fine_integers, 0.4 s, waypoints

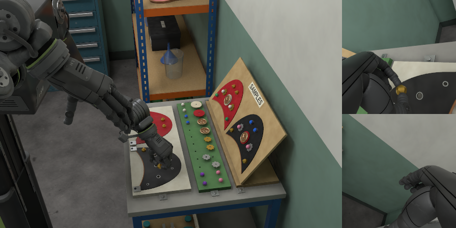R 365 -390 546, 0 0 -100, 100 0 0, 81, tips 13 -10 103, 18 89 104, 3 90 105, -11 90 102, -24 88 86. L 418 9 42, 0 1 -100, -86 52 0, 5, tips 14 -25 91, 15 -49 92, 6 -36 59, -9 -34 53, -18 -33 48. Base. Camera 517 -872 923, -5 80 -60, 100 5 -2
36489,-38973,54552,-22171,-22196,0,8060,1254,-1035,10329,1775,8898,10427,331,8962,10528,-1055,8989,10218,-2367,8784,8576,41754,851,4157,-15449,27334,76,531,1409,-2477,9114,1513,-4913,9201,567,-3625,5928,-858,-3385,5297,-1758,-3282,4810,0,0,0

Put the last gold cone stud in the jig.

36466,-38979,54556,-22174,-22200,1,8060,1252,-1034,10329,1776,8898,10428,330,8961,10529,-1056,8989,10218,-2367,8783,8577,38094,-3085,1524,-13536,28369,-12,250,1419,-2692,9045,1524,-4732,9130,561,-3621,5966,-868,-3394,5304,-1718,-3283,4867,1,9,0
